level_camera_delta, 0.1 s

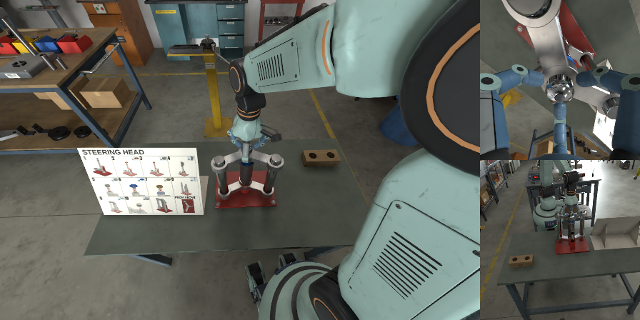R 23 444 362, 0 100 -1, -92 0 -39, 45, tips 0 -30 133, 26 16 133, -27 15 133. Base. Camera 734, 0 81 59, 100 0 0

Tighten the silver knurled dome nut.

R500500500500440501501t500500500i500500500m500500500 B500500500
